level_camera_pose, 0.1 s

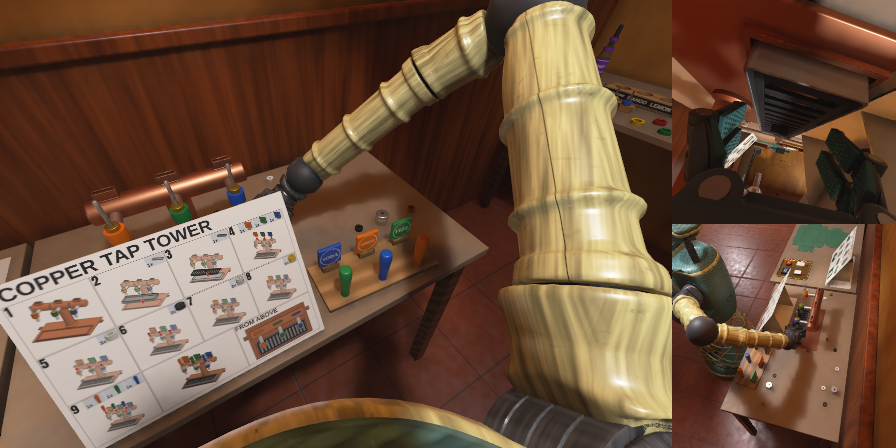R -237 539 493, -71 57 -41, 50 0 -87, 94. Base. Camera 1321, 0 69 72, 100 0 0
R441635373429557459550500413094 B500500500

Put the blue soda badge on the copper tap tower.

R442633374428557459550500413094
